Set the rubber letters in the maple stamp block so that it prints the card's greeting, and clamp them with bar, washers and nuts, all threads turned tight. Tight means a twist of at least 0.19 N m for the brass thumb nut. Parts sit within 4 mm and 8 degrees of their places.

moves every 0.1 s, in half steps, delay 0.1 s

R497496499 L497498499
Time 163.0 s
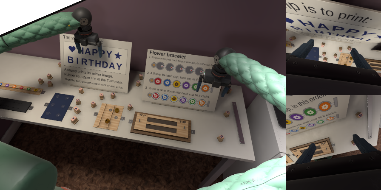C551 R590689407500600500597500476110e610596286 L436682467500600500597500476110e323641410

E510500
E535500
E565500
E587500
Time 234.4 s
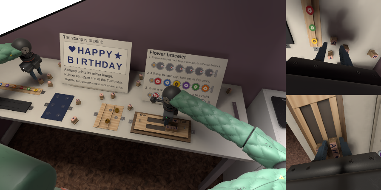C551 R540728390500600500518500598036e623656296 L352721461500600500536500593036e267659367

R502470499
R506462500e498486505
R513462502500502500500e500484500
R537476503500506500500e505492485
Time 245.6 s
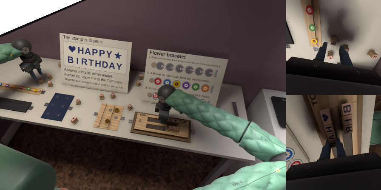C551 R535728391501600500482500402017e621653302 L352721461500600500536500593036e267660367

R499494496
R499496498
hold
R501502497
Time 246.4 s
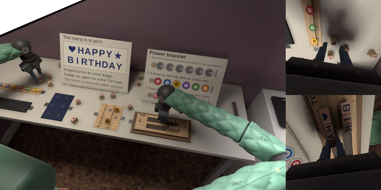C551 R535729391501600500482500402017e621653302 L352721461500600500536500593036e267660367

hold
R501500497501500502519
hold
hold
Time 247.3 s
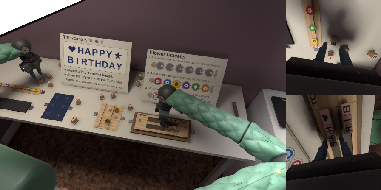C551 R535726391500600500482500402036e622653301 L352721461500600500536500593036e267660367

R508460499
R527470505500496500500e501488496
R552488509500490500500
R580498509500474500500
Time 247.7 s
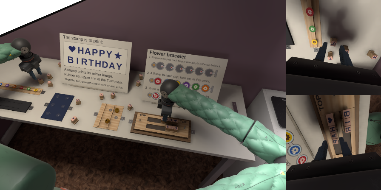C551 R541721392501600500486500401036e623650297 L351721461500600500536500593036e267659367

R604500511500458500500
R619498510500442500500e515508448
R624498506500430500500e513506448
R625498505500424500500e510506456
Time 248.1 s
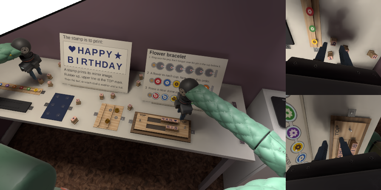C551 R565721395500600500526500403036e626652285 L351721461500600500536500593036e267659367

R623498504500422500500e508508459
R624498506502422499500e505506468
R622496509502422499500
R621496511499424498500
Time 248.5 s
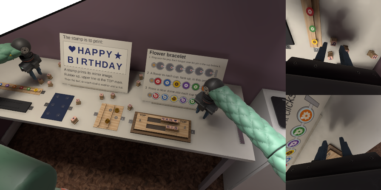C551 R592721396500600501575501434036e628654275 L351721461500600500536500593036e267659367

R623498517499422498500
R618498527500434500500
R617498534500446500500e495498534
R610496545502462499500e492494554
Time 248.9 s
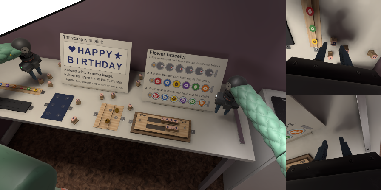C551 R619721402499600500598501478036e628655275 L352721461500600500536500593036e267659367

R603494556501478497500e488494566
R593498562501490497500e485500580
R574496562e481498583
R549498548
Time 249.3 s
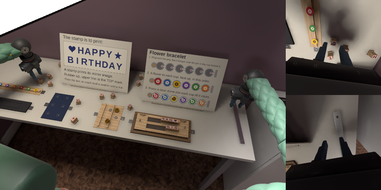C551 R639721414499600500599501488036e625654288 L352721461500600500536500593036e267659367

R529500532
R510498516
R499496504
hold
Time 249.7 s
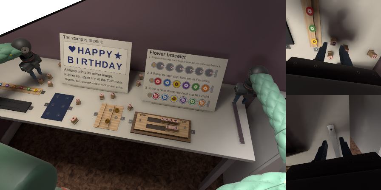C551 R643722418500600500599500488036e624654293 L352721461500600500536500593036e266659367

hold
hold
hold
L497498499
R497496499
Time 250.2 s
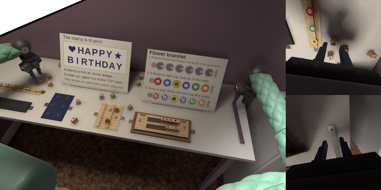C551 R643722419500600500599500488036e624654293 L351721461500600500536500593036e266659367

L497498499
R497496499
hold
L499498498
L499502498
L499510498
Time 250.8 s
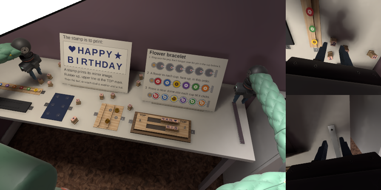C551 R643722419500600500599500488036e624654293 L351722461500600500536500593036e266659367

L499522498
L500536500
L500542500
L500534500
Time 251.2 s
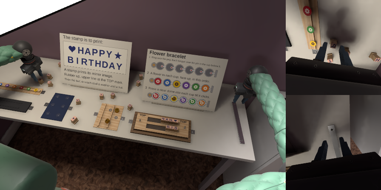C551 R643722419500600500599500488036e624654293 L352728461500600500536500593036e267661367

L499520498
L499506498
R499496496
L497498499500500500464
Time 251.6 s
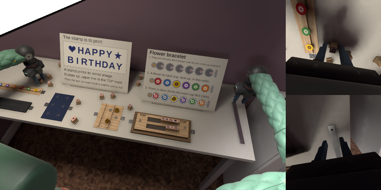C551 R643722419500600500599500488036e624654293 L352732461500600500536500593036e267662368

hold
hold
hold
hold
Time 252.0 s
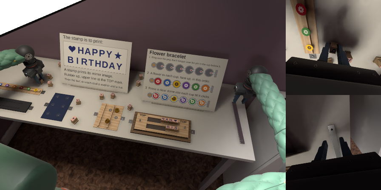C551 R643722419500600500599500488036e624654293 L352732462500600500536500593017e267662368

hold
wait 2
L499482498
L499464498
L501442497
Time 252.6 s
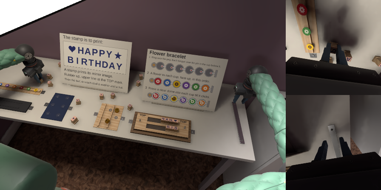C551 R643722419500600500599500488036e624654293 L352727462500600500536500593017e267661367

L505430496
L522442490e512484515
L544464482e520488527
L572482470500498500500e528496537
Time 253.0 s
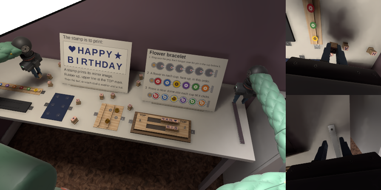C551 R643722418500600500599500488036e624653293 L358717459500600500536500593017e268658369

L596494461e535496545
L611498455
L618498450500498500500
L620498450499496498500
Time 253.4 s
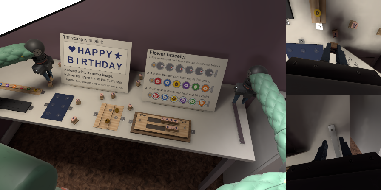C551 R643722419500600500599500488036e624654293 L380717450499600500534500594017e276658378

L619498452499496498500e564500566
L619498452e569496566
R497496499e495502521 L618498451500496500500
L616498451
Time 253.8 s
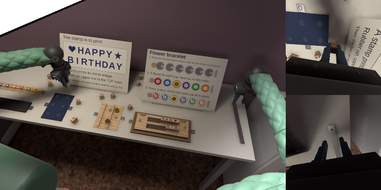C551 R643722418500600500599500488036e624655293 L406717440499600500532500595017e289656391

L617496453499496498500
L618502451499494498500
L621496452499494498500
L621496452500494500500
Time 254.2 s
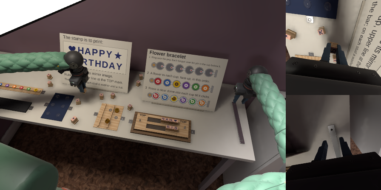C551 R643722419500600500599500488036e624654293 L432717430500600500528500596017e309656404

L616498451502494499500
L616498451501494497500e617504551
L618498451499494498500e622502547
L614496452e621504541
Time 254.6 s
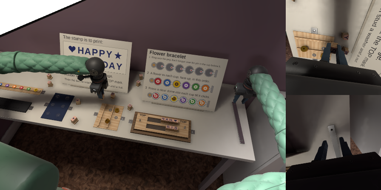C551 R643722419500600500599500488036e624653293 L461717418499600500523500597017e332656415

L618498451500496500500e628504536
L621498452502496499500
L619498452501496497500
L618494450499496498500
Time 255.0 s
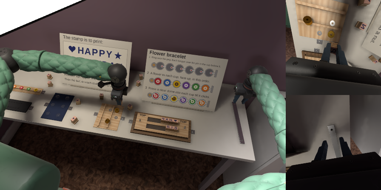C551 R643722419500600500599500488036e624654293 L485717409499600500521500598017e359656421

L614496452
L619498452502498499500
L617498453502498499500e633506496
L609498454499498498500e626506490
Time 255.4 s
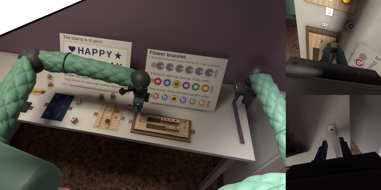C551 R643722419500600500599500488036e624654293 L511717399499600500519500598017e387656422

Re495504521 L598498458499498498500e612506485
L574502469
L546506481
L523516492
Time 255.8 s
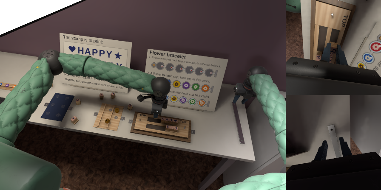C551 R643722419500600500599500488036e624653293 L528718392499600500518500598017e404656419

L505536496
L499534496
L497522497
L497512499
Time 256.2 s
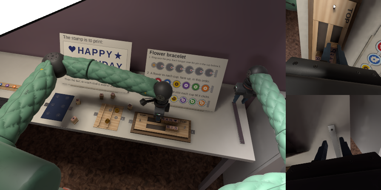C551 R643722419500600500599500488036e624653293 L529725392500600500518500598017e406660419

hold
hold
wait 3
L497494497
L495494498
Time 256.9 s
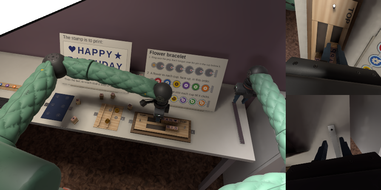C551 R643722419500600500599500488036e624653293 L529726392500600500518500598017e406661419

hold
L497498499
hold
L499498498
L504500499
L506504500
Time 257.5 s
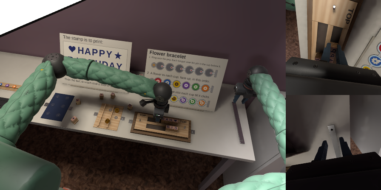C551 R643722419500600500599500488036e624653293 L529726392500600500518500598017e406661419

L504508501
L500510500
L500506500
L502502499
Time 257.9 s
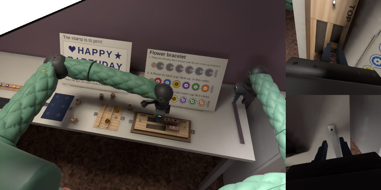C551 R643722419500600500599500488036e624653293 L530728392500600500518500598017e407662419

L502500499
hold
hold
L498498501500500500519
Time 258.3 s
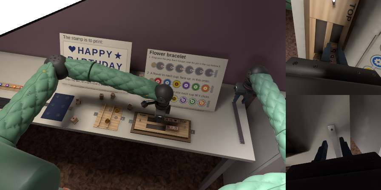C551 R643722419500600500599500488036e624653293 L530729392499600500518500598017e407662419

hold
hold
hold
L497494497502500499500
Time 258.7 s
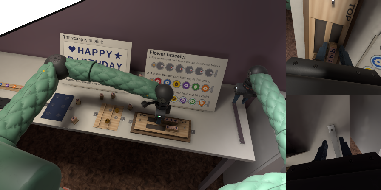C551 R643722419500600500599500488036e624653293 L530729392499600500518500598036e407662419

L497482497
L497468499
L494460500
L486462503
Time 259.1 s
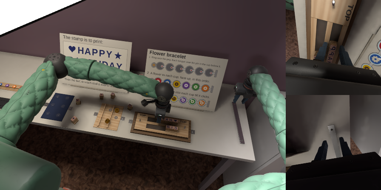C551 R643722419500600500599500488036e624653293 L530723392499600501518499598036e407659419

L467476514500498500500
L442490528
L416496539499498498500
L394496549500496500500
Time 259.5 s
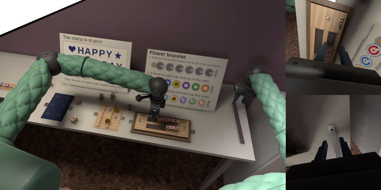C551 R643722419500600500599500488036e624653293 L515721400500600501516499599036e394658421

L387496552500494500500
L385496553500494500500
L385498553500494500500
L384498555500492500500e391502493
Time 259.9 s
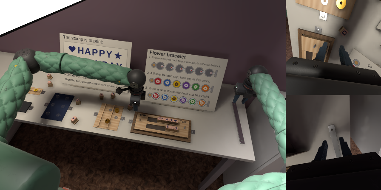C551 R643722419500600500599500488036e624653292 L491721411500600501511499599036e368658422

L384496555500492500500e393502488
Re494502519 L382496556501494502500e396502483
L381500554499494503500e396504478
L384496555
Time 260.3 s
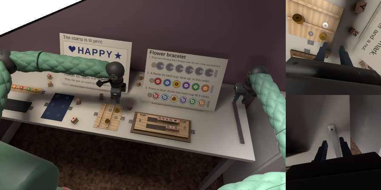C551 R643722419500600500599500488036e624653293 L466721424500600500506500600036e342657418

L398496548500496500500
L411496541
L436502528500498500500
L461502516
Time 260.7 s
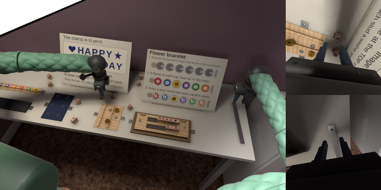C551 R643722418500600500599500488036e624653293 L450721431500600500505500600036e325658412

L481502507
L494498502
hold
hold
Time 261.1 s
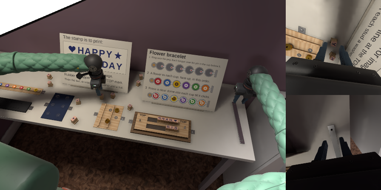C551 R643722419500600500599500488036e624653293 L448721433500600500505500600036e323658412

L497506499
L500518500
L500534500e515514507
L500544500e517518506
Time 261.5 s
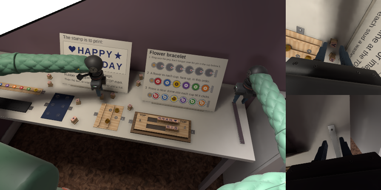C551 R643722419500600500599500488036e624653293 L448727433500600500505500600036e324660412

L500538500e517524506
L498526501
hold
L497498499
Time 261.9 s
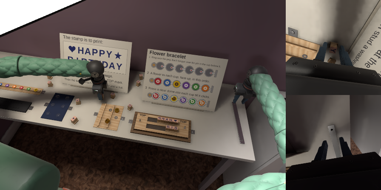C551 R643722419500600500599500488036e624654293 L448732433500600500505500600036e324662412

L497498499500500500464
L499498498
hold
hold
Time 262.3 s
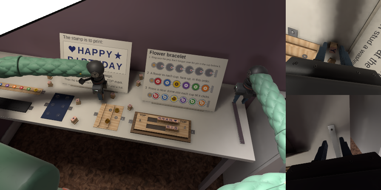C551 R643722419500600500599500488036e624654293 L448732433500600500505500600017e324663412

hold
hold
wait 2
L497484499
L497466499
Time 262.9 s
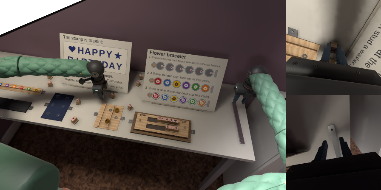C551 R643722419500600500599500488036e624654293 L448730433500600500505500600017e324662412

L499444498
L502434495
L515440488
L533462479
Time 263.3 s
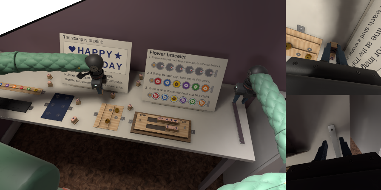C551 R643722418500600500599500488036e624654292 L450719432500600500505500600017e325657412

L560482467500502500500
L583492455500504500500e588494530
L598498447500506500500
L605496443502506499500
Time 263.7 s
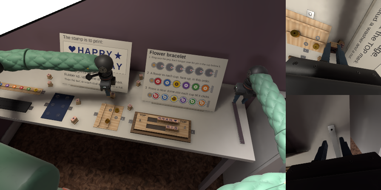C551 R643722419500600500599500488036e624654293 L470717422499600500508500600017e341655418

L608498439500506500500
L608498439499506498500
L608498441499506498500e623508515
L608498439501508497500e627504509
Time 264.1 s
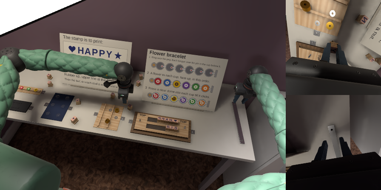C551 R643722419500600500599500488036e624654293 L491717411499600500512500599017e366655422

L606496440502506499500e622504502
L604498441500506500500e625508497
L598498447
L587494453499504498500
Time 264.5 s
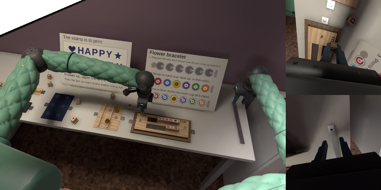C551 R643722419500600501599500488036e624654293 L517717397499600500516500599017e391654421

L560504465
L538508476
L517522488
L502534495
